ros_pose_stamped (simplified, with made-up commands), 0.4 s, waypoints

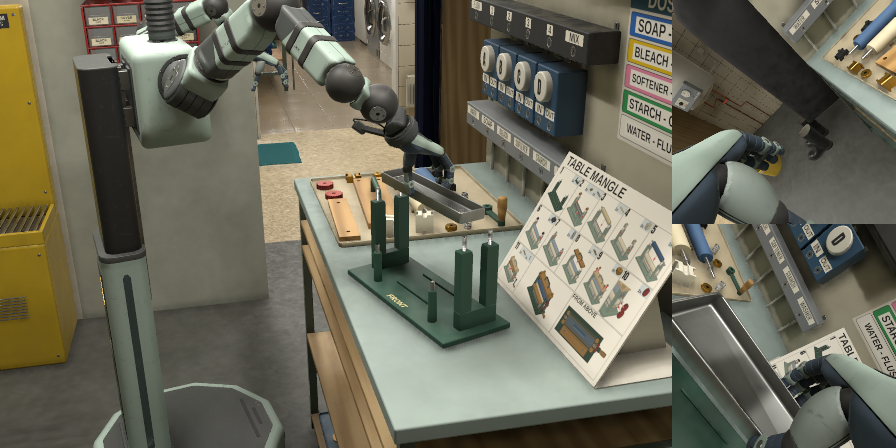R 427 -596 1094, 2 -9 -100, 99 13 1, 51, tips 12 8 104, 17 72 106, 3 72 105, -11 72 102. L 402 363 1108, 0 0 -100, -100 0 0, 81, tips 13 10 103, 18 -89 104, 3 -89 105, -11 -90 102. Base. Camera -229 -1885 1605, 32 87 -38, 93 -36 -3
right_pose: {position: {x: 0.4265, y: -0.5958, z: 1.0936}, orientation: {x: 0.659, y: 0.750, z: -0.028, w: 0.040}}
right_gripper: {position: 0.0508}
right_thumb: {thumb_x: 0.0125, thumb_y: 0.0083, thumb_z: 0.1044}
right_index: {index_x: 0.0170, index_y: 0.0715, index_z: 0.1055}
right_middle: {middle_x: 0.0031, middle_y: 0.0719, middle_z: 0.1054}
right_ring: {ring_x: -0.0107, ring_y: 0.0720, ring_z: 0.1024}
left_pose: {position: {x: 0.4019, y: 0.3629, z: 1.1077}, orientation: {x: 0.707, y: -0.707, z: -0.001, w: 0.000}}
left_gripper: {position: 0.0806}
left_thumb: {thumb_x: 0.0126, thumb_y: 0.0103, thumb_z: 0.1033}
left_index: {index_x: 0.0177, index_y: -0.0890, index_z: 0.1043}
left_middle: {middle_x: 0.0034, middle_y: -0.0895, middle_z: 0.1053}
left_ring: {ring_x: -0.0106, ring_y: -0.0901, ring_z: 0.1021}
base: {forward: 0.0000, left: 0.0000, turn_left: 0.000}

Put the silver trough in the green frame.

right_pose: {position: {x: 0.4275, y: -0.5963, z: 0.9516}, orientation: {x: 0.659, y: 0.750, z: -0.033, w: 0.046}}
right_gripper: {position: 0.0358}
right_thumb: {thumb_x: 0.0124, thumb_y: 0.0296, thumb_z: 0.1014}
right_index: {index_x: 0.0177, index_y: 0.0596, index_z: 0.1050}
right_middle: {middle_x: 0.0033, middle_y: 0.0649, middle_z: 0.1044}
right_ring: {ring_x: -0.0105, ring_y: 0.0689, ring_z: 0.1023}
left_pose: {position: {x: 0.4017, y: 0.3639, z: 1.1074}, orientation: {x: 0.707, y: -0.707, z: 0.000, w: 0.000}}
